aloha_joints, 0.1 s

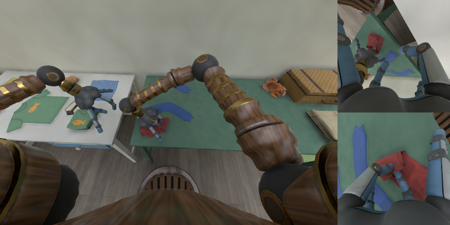R joints -7 88 -116 97 89 -98 7, 484 71 839, 7 -54 -84, -11 83 -55, 4, tips 0 -11 179, 126 0 173, -1 13 179, -116 0 176. L joints 90 88 -95 125 106 -71 -54, 497 368 988, 4 -43 -90, -8 90 -43, 51, tips 0 35 179, 146 0 157, 0 -35 179, -146 0 158. Torso joints 315. Base. Head 0 56. Camera 107 6 1547, 55 0 -83, 1 -100 0
[1.573, 1.537, -1.664, 2.179, 1.845, -1.233, -0.943, 0.26, 0.000, 0.035, 0.179, 0.146, 0.000, 0.157, 0.000, -0.035, 0.179, -0.146, 0.000, 0.158, -0.123, 1.535, -2.020, 1.686, 1.547, -1.702, 0.125, 0.02, 0.000, -0.011, 0.179, 0.126, 0.000, 0.173, -0.001, 0.013, 0.179, -0.116, 0.000, 0.176, 0.315, 0.000, 0.000, 0.000, 0.005, 0.979]

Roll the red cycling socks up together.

[1.573, 1.537, -1.664, 2.179, 1.845, -1.233, -0.943, 0.26, 0.000, 0.036, 0.179, 0.146, 0.000, 0.158, 0.000, -0.035, 0.178, -0.146, 0.000, 0.158, -0.069, 1.537, -1.996, 1.742, 1.517, -1.647, 0.130, 0.06, 0.000, -0.020, 0.178, 0.140, 0.000, 0.163, 0.000, 0.020, 0.178, -0.135, 0.000, 0.165, 0.315, 0.000, 0.000, 0.000, 0.005, 0.979]
